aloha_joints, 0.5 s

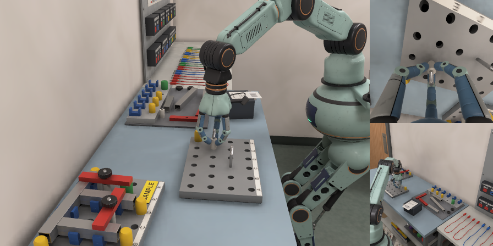R joints -46 56 54 -7 65 -32, 451 479 906, 1 -1 -100, 17 99 -1, 13, tips 0 -14 146, 13 7 147, -13 7 146. Torso joints 277. Base. Camera 433 1397 1370, 10 -91 -41, -99 -11 0
[-0.802, 0.974, 0.937, -0.119, 1.141, -0.551, 0.09, 0.000, -0.014, 0.146, 0.013, 0.007, 0.147, -0.013, 0.007, 0.146, 0.277, 0.000, 0.000, 0.000]

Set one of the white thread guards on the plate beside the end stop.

[-0.801, 0.975, 0.941, -0.119, 1.134, -0.550, 0.11, 0.000, -0.016, 0.146, 0.015, 0.008, 0.147, -0.015, 0.008, 0.146, 0.277, 0.000, 0.000, 0.000]
